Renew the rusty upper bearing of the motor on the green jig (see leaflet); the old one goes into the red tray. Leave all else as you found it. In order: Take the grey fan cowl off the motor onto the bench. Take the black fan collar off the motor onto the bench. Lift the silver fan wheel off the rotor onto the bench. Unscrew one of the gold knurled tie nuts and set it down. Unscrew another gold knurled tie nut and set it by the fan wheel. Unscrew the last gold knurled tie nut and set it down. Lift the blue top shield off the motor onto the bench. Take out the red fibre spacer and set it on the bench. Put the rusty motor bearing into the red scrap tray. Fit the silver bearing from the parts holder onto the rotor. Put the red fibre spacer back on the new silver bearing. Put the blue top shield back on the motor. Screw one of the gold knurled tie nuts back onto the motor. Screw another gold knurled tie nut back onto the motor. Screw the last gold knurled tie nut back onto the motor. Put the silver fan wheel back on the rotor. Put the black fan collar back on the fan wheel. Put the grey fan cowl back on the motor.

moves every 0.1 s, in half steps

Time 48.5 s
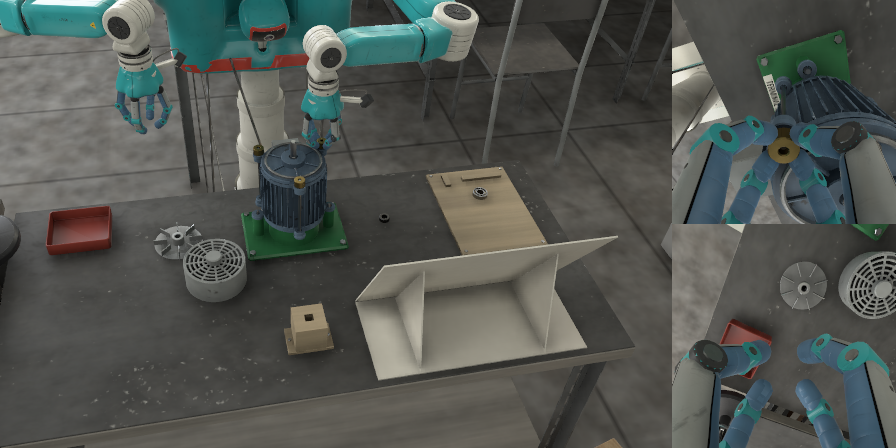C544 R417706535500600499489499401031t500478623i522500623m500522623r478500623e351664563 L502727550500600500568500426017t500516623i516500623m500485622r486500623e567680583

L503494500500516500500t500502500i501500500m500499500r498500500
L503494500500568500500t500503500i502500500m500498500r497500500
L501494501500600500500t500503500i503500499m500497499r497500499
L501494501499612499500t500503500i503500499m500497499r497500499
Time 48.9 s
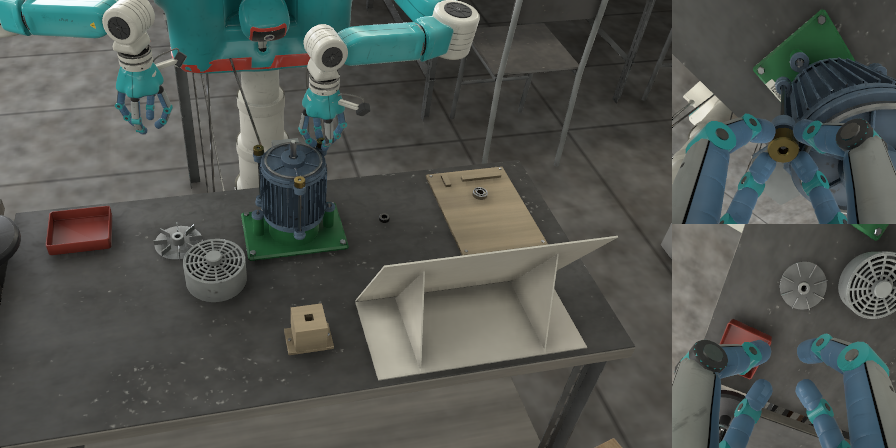C544 R417706535500600499489499401031t500478623i522500623m500522623r478500623e351664563 L502727550500600500521500402024t500519623i518500623m500482623r482500623e567679583

L501494501499612499500i503500500
L499496501500612500500
L499498501500612500500r499500500
L500498503500612500500t500501500i501500500r497500500
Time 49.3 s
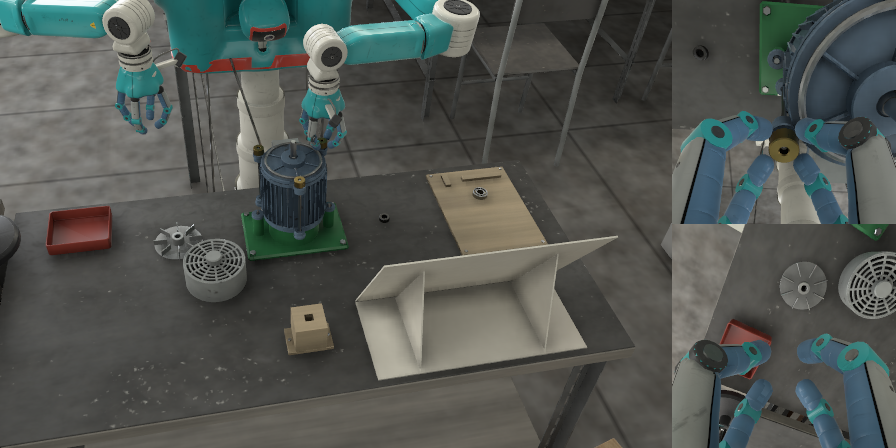C544 R417706535500600500489499401031t500478623i522500623m500522623r478500623e351664563 L502726550500600500442500418027t500520623i521500623m500480622r481500623e567677583

L500498503500612500500m500499500
L500498503499612501500i501500500m500498501
L500498503499612501500
L500496503500612500500t500501500
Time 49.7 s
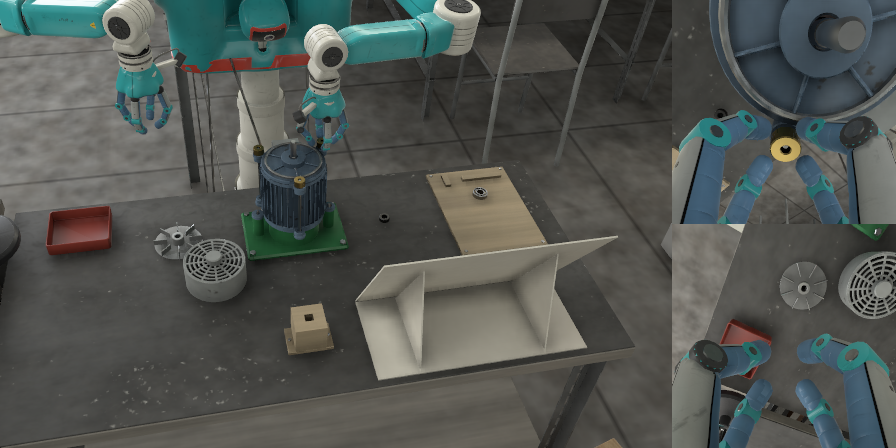C544 R417706535500600499489499401031t500478623i522500623m500522623r478500623e351664563 L503727550500600500401500488029t500521623i521500623m500479623r478500623e567676583

L499496501499610499500
L499498501497610500500
L499498501500612500500
L501498501500612500500
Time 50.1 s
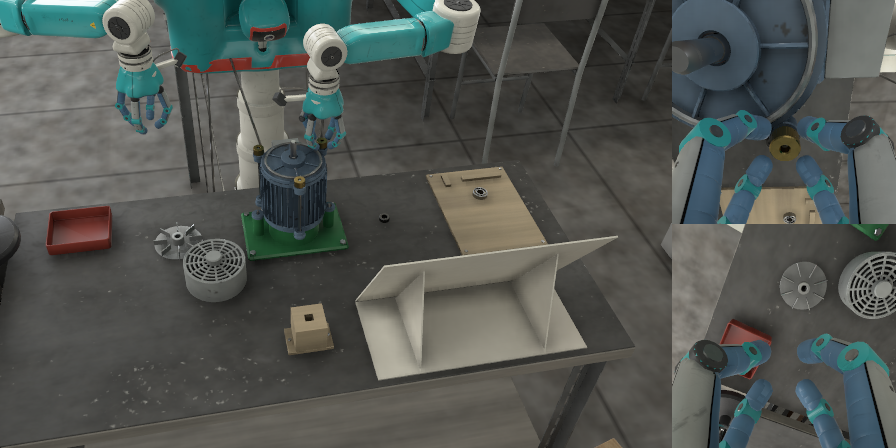C544 R417706535500600499489499401031t500478623i522500623m500522623r478500623e351664563 L502727550500600500424500565030t500522623i521500623m500478623r478500623e567675583

L500498503500612500500
L500498503500612500500
L499496501500612500500
L500498500500610500500
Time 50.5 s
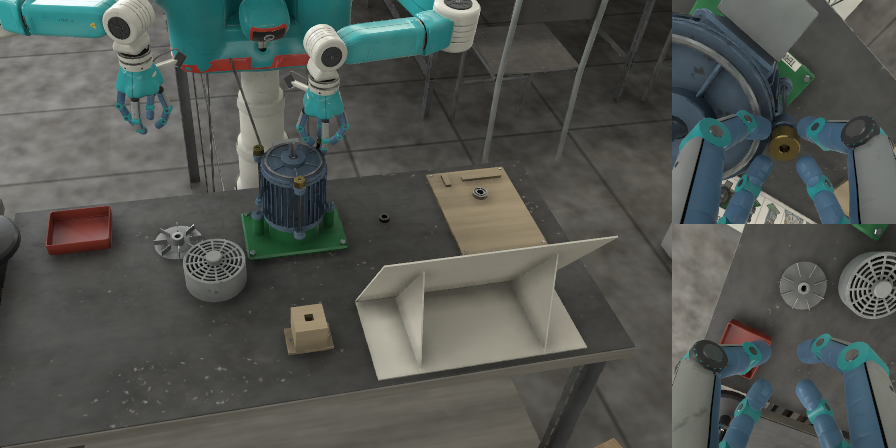C544 R417706535500600499489499401031t500478623i522500623m500522623r478500623e351664563 L502727550500600500496500600030t500522623i521500623m500478623r478500623e567675583

L499500501500586500500t500496500i496500500m500505500r505500500
L500502503500544500500
L500502503499514501500i496500500m500505500
Lt500496500i496500500m500505500r505500500
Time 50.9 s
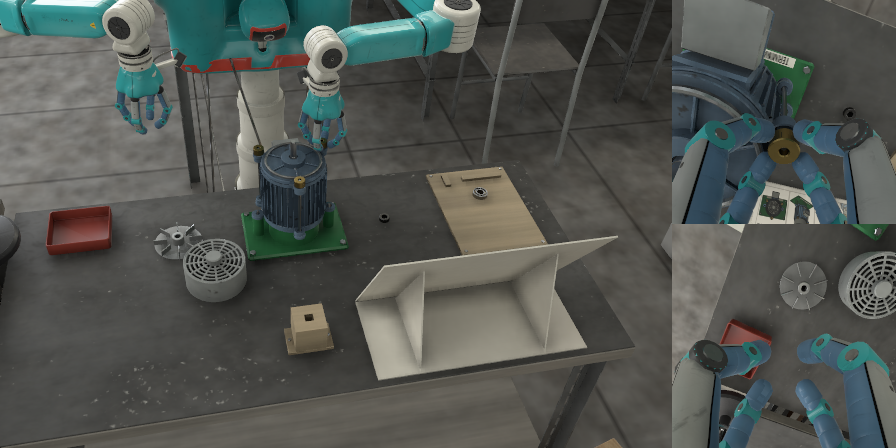C544 R417706535500600499489499401031t500478623i522500623m500522623r478500623e351664563 L502728550499600500527500596022t500518623i518500623m500483623r482500623e567675583

Lt500496500i496500500m500505500r505500500
Li495500500m500503500r505500500
Lt500498499i495500498m500505498r505500498
L500498500500476500500t500491495i486500492m500515492r514500492
L500498500501432499500t500485491i477500486m500524485r523500485
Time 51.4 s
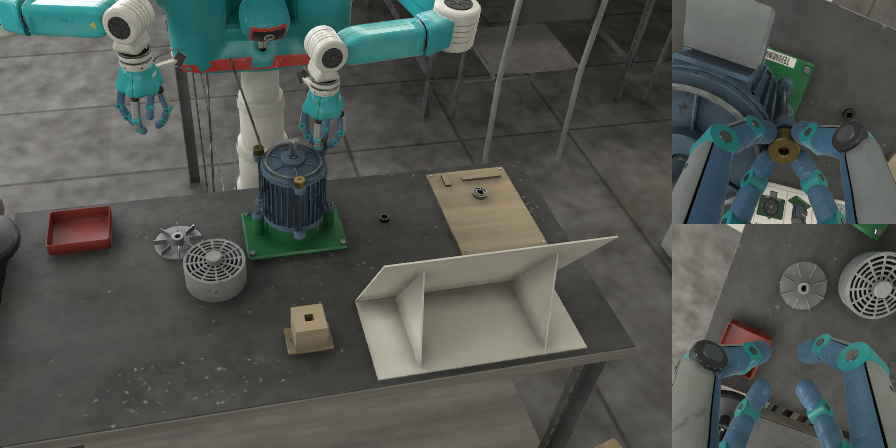C544 R417706535500600499489499401031t500478623i522500623m500522623r478500623e351664563 L502728550499600500520500598018t500516623i516500623m500485623r485500623e567675583

L499496501501400499500t500483490i475500484m500525484r525500484
L499496501500390500500i476500485r524500485
L499496501500390500500
L499496501500390500500
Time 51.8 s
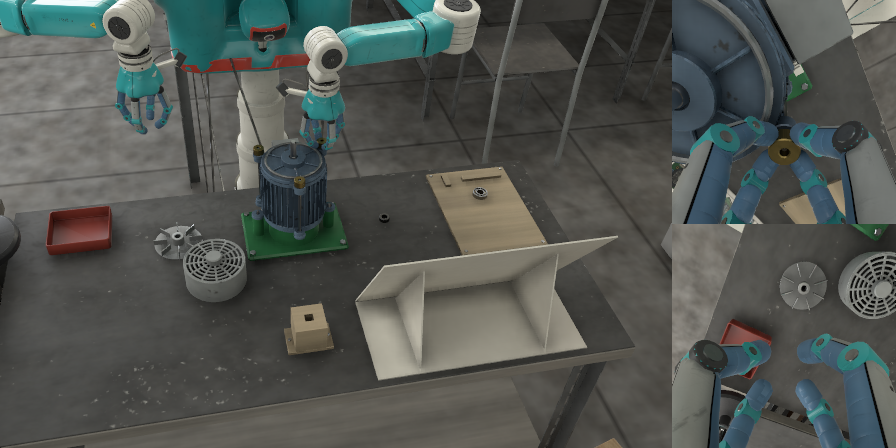C544 R417706535500600499489499401031t500478623i522500623m500522623r478500623e351664563 L502728550500600500446499584016t500515622i515500622m500486623r486500623e567675583

L499496501500390500500
L500494500500390500500
L500496500500390500500e501510501
L500496500500388500500
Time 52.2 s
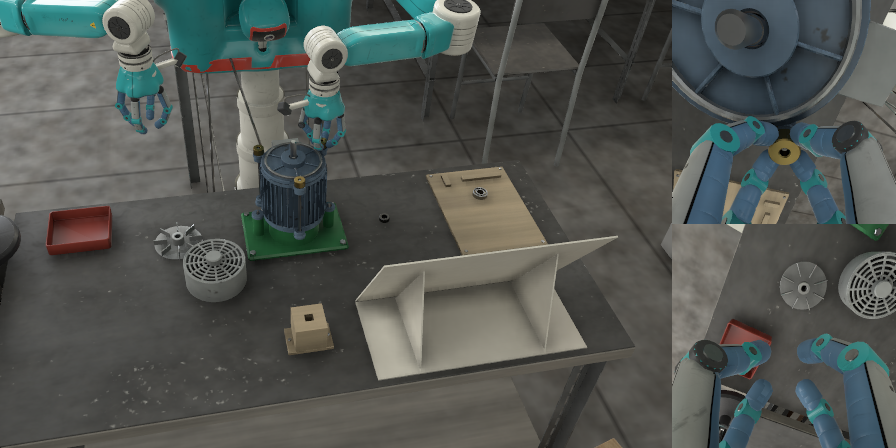C544 R417706535500600499489499401031t500478623i522500623m500522623r478500623e351664563 L503728550500600500402500518016t500515622i515500622m500486623r486500623e567677583

L500496500500388500500
L500496500500390500500
L500494500500390500500
L500496500500388500500
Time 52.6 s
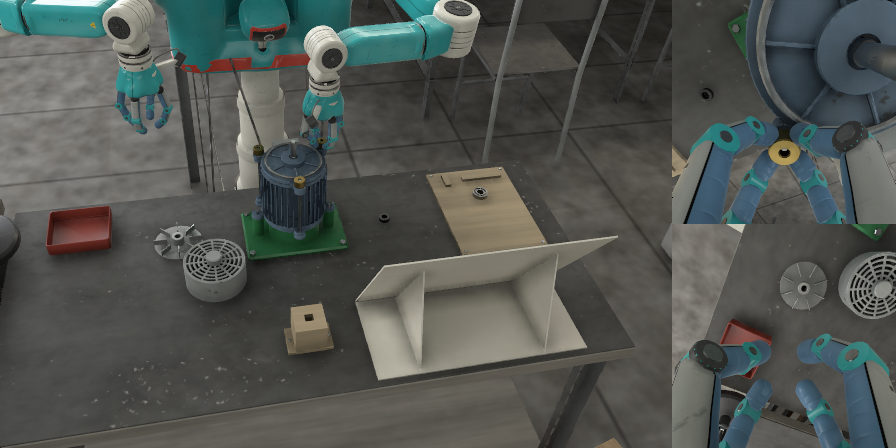C544 R417706535500600499489499401031t500478623i522500623m500522623r478500623e351664563 L502728550499600500420500440016t500515622i515500622m500486623r485500623e567678583

L500496500500388500500
L500494500500390500500
L501496499500390500500
L501496499500390500500
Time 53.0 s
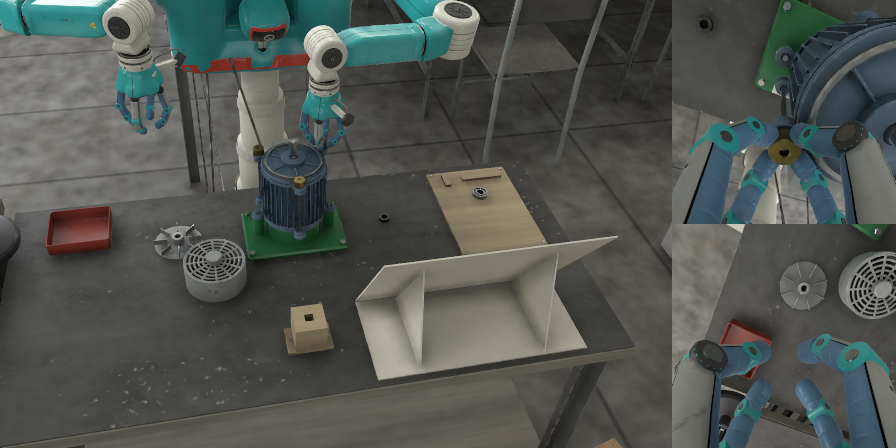C544 R417706535500600499489499401031t500478623i522500623m500522623r478500623e351664563 L502728550499600500489500401016t500515622i515500622m500486623r486500623e567679583

L501494499501388499500
L501494499501388499500
L501494499500414500500t500492496i488500494m500513493r513500493
L503494500500460500500t500501500i499500500m500501500r500500501
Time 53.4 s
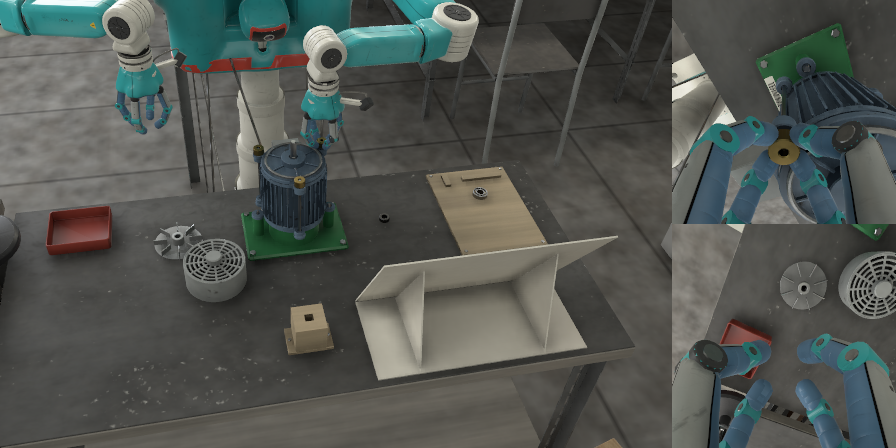C544 R417706535500600499489499401031t500478623i522500623m500522623r478500623e351664563 L502728550499600500560501420016t500515622i515500622m500486623r486500623e567680583

L503492500499514499500t500502500i501500500m500499500r498500500
L501492501499568499500t500503500i502500500m500498500r497500500
L501494501500600500500t500503500i503500499m500497499r497500499
L501494501500610500500
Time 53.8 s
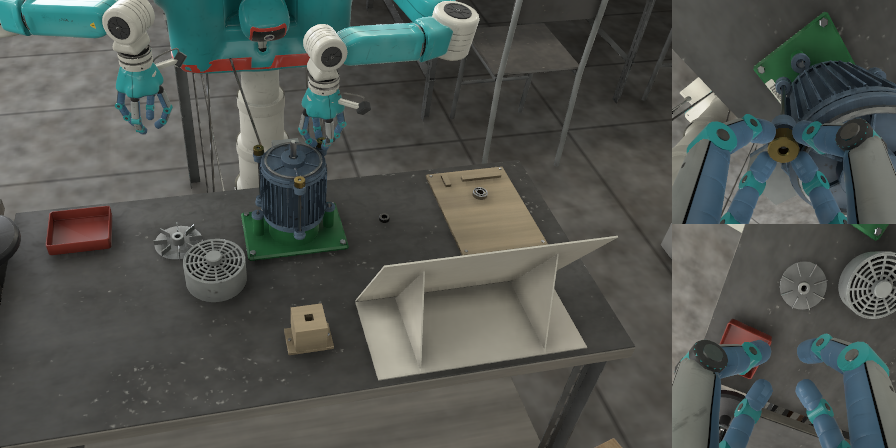C544 R417706535500600499489499401031t500478623i522500623m500522623r478500623e351664563 L502727550500600500526500403023t500518622i518500623m500482623r482500623e567679583

L500496500499610499500t500501500
L499496501499610501500r499500500
L500498503500610500500t500501500i502500500m500497500r498500500
L500498503500610500500r497500500
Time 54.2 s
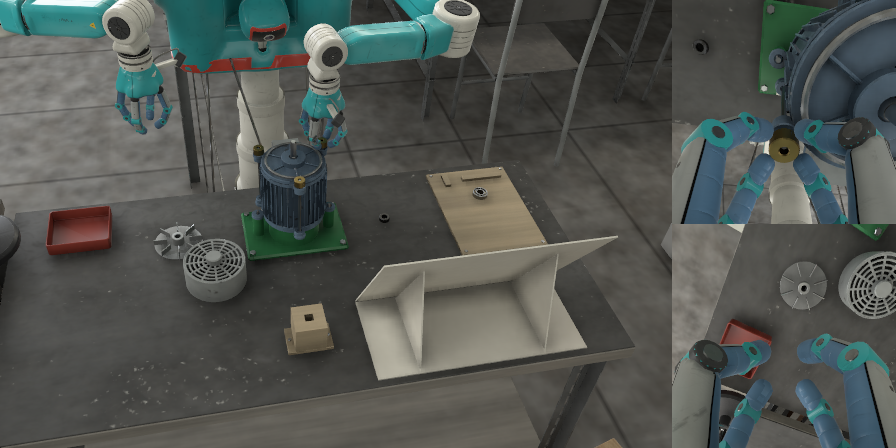C544 R417706535500600500489499401031t500478623i522500623m500522623r478500623e351664563 L503726550500600500448500415026t500519622i520500622m500480623r481500623e567677583

L497498503500610500500t500502500
L499498501499610501500t500502501i501500501
L500496503499610501500i501500501
L500496503499610499500
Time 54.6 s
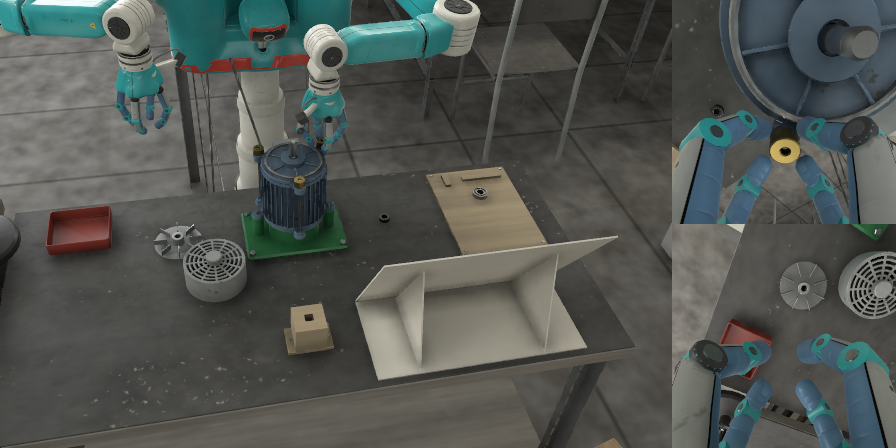C544 R417706535500600500489499401031t500478623i522500623m500522623r478500623e351664563 L502727550499600500402499480030t500522623i521500623m500478623r478500623e567677583

L500496503499610499500
L499498501500610500500
L501498501500610500500
L501498501500610500500
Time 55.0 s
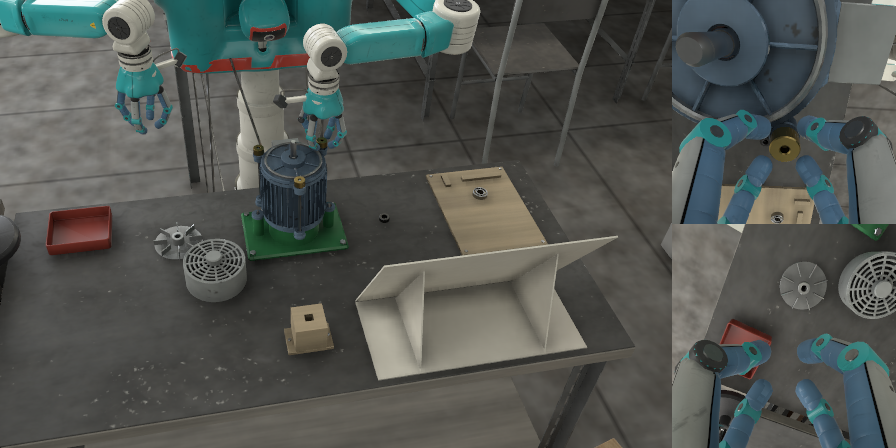C544 R417706535500600500489499401031t500478623i522500623m500522623r478500623e351664563 L502727550500600500418500558030t500522623i522500623m500478623r478500623e567675583

L499498501500610500500
L499498501500610500500
L500498503499610501500
L501498501499610501500
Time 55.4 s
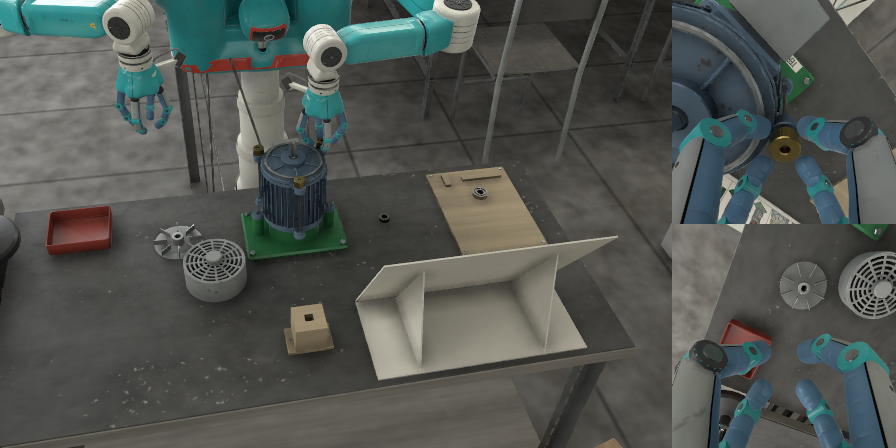C544 R417706535500600500489499401031t500478623i522500623m500522623r478500623e351664563 L502727550499600500487500599030t500522623i522500623m500478623r478500623e567675583

L501500501500586500500t500495500i495500500m500504500r504500500
L499502501500544500500
Lt500494500i495500500m500504500r504500500
Lt500494500i494500500m500504500r505500500
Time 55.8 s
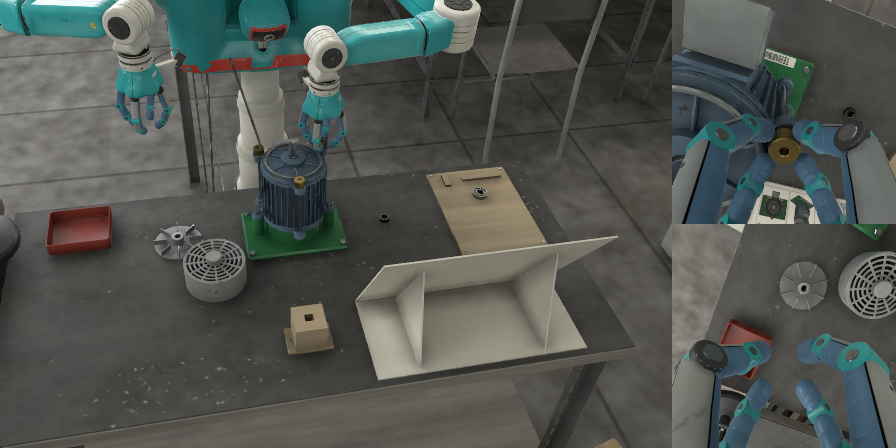C544 R417706535500600500489499401031t500478623i522500623m500522623r478500623e351664563 L502727550499600500526500596023t500518623i518500623m500482623r481500623e567675583

L500498503499500499500t500498500i494500500m500504500
Lt500500499i499500499m500504500r505500500
L500498500t500497498i497500498m500501499r502500499
L500498500500476500500t500490496i488500494m500510495r510500495
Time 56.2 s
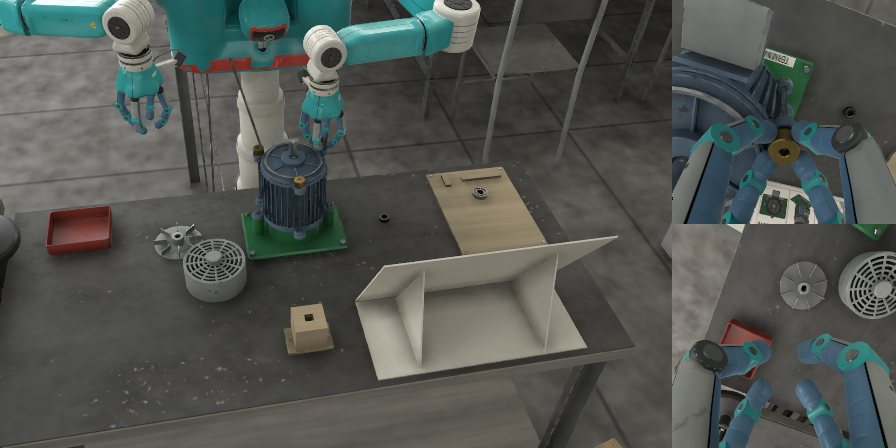C544 R417706535500600499489499401031t500478623i522500623m500522623r478500623e351664563 L502727550500600500527500596020t500517623i517500624m500484623r484500624e567675583

L500498500500434500500t500485493i480500490m500516491r517500491
L500498500500404500500t500489495i485500493m500512494r512500494
L500496500500394500500m500511495
L500496500500394500500r512500494
